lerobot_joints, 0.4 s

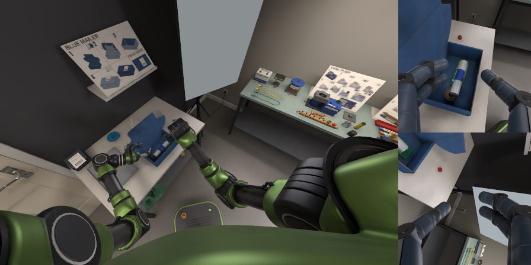R joints -34 11 111 -8 -106 24, 577 29 367, 83 9 -55, 54 6 84, 40, tips 0 -29 145, 12 28 147, -12 28 147. L joints 31 1 94 66 -110 18, 532 256 259, 70 -47 -53, -56 -83 0, 46, tips 0 32 146, 12 -31 147, -12 -31 146. Torso joints 841. Base. Camera 100 -12 1013, 54 -10 -84, -18 -98 0
{"right_j1.pos": -33.9, "right_j2.pos": 10.9, "right_j3.pos": 110.6, "right_j4.pos": -8.2, "right_j5.pos": -106.4, "right_j6.pos": 24.3, "right_grip.pos": 31, "right_thumb_x.pos": 0.0, "right_thumb_y.pos": -28.8, "right_thumb_z.pos": 145.4, "right_index_x.pos": 11.5, "right_index_y.pos": 27.8, "right_index_z.pos": 146.5, "right_middle_x.pos": -11.5, "right_middle_y.pos": 27.8, "right_middle_z.pos": 146.5, "left_j1.pos": 30.8, "left_j2.pos": 1.0, "left_j3.pos": 93.6, "left_j4.pos": 66.0, "left_j5.pos": -109.6, "left_j6.pos": 18.2, "left_grip.pos": 36, "left_thumb_x.pos": 0.0, "left_thumb_y.pos": 32.1, "left_thumb_z.pos": 145.9, "left_index_x.pos": 11.5, "left_index_y.pos": -30.9, "left_index_z.pos": 146.9, "left_middle_x.pos": -11.5, "left_middle_y.pos": -31.1, "left_middle_z.pos": 146.5, "t1.pos": 840.6, "forward.pos": 0.0, "left.pos": 0.0, "turn_left.pos": 0.0}

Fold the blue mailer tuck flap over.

{"right_j1.pos": -34.0, "right_j2.pos": 11.0, "right_j3.pos": 110.6, "right_j4.pos": -8.2, "right_j5.pos": -106.4, "right_j6.pos": 24.3, "right_grip.pos": 32, "right_thumb_x.pos": 0.0, "right_thumb_y.pos": -29.2, "right_thumb_z.pos": 145.1, "right_index_x.pos": 11.5, "right_index_y.pos": 28.2, "right_index_z.pos": 146.6, "right_middle_x.pos": -11.5, "right_middle_y.pos": 28.2, "right_middle_z.pos": 146.6, "left_j1.pos": 30.8, "left_j2.pos": 1.0, "left_j3.pos": 93.6, "left_j4.pos": 66.0, "left_j5.pos": -109.6, "left_j6.pos": 18.2, "left_grip.pos": 36, "left_thumb_x.pos": 0.0, "left_thumb_y.pos": 32.3, "left_thumb_z.pos": 145.9, "left_index_x.pos": 11.5, "left_index_y.pos": -31.1, "left_index_z.pos": 146.9, "left_middle_x.pos": -11.5, "left_middle_y.pos": -31.4, "left_middle_z.pos": 146.4, "t1.pos": 840.6, "forward.pos": 81.6, "left.pos": -75.5, "turn_left.pos": 14.2}
